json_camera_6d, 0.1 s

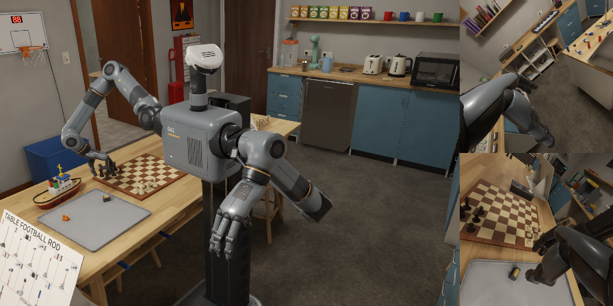R -601 89 1626, -2 90 43, 88 -19 44, 42, tips 17 17 124, 26 76 125, 6 76 124, -13 40 67. L 8 192 808, 0 91 42, 62 -33 72, 96, tips 17 13 122, 29 -106 123, 6 -107 125, -18 -107 121. Base. Camera 914, 0 -91 -42
{"right": {"position": [-0.601, 0.089, 1.626], "rotation": [-0.482, -0.381, 0.789, 0.876, -0.194, 0.442], "gripper": 0.042, "thumb": [0.017, 0.017, 0.124], "index": [0.026, 0.076, 0.125], "middle": [0.006, 0.076, 0.124], "ring": [-0.013, 0.040, 0.067]}, "left": {"position": [0.008, 0.192, 0.808], "rotation": [-0.788, -0.257, 0.559, 0.615, -0.327, 0.717], "gripper": 0.096, "thumb": [0.017, 0.013, 0.122], "index": [0.029, -0.106, 0.123], "middle": [0.006, -0.107, 0.125], "ring": [-0.018, -0.107, 0.121]}, "base": [0.000, 0.000, 0.000]}

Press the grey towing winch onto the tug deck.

{"right": {"position": [-0.598, 0.134, 1.646], "rotation": [-0.476, -0.378, 0.794, 0.880, -0.191, 0.436], "gripper": 0.042, "thumb": [0.017, 0.017, 0.124], "index": [0.026, 0.075, 0.125], "middle": [0.006, 0.076, 0.125], "ring": [-0.013, 0.040, 0.066]}, "left": {"position": [0.006, 0.192, 0.808], "rotation": [-0.788, -0.256, 0.560, 0.615, -0.327, 0.717], "gripper": 0.096, "thumb": [0.017, 0.013, 0.122], "index": [0.029, -0.106, 0.123], "middle": [0.006, -0.107, 0.125], "ring": [-0.018, -0.107, 0.121]}, "base": [0.000, 0.000, 0.000]}
